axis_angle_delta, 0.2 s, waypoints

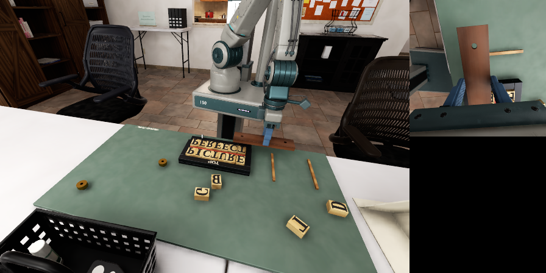R 348 255 100, 1 0 -100, 99 16 1, 48. Base. Camera 927 263 476, -75 -32 -57, -40 92 1

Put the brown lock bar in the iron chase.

position: -0.2 -5.8 -0.2; rotation: -0.95 0.27 -0.18 0.2; gripper: 3.8
base: 0.0 0.0 0.0
